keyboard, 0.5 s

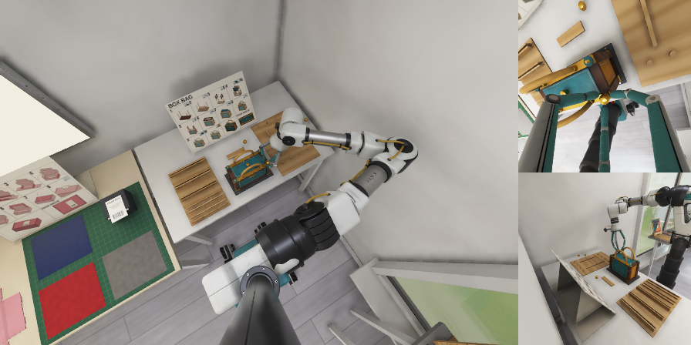R 40 974 429, -27 95 -15, 89 18 -43, 26, tips 0 -19 199, 17 9 199, -17 10 199. Base. Camera 1124, 0 93 36, 100 0 0

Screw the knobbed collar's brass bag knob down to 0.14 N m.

> x11 thumb 0 1 0 index -5 -2 0 middle 7 -4 0
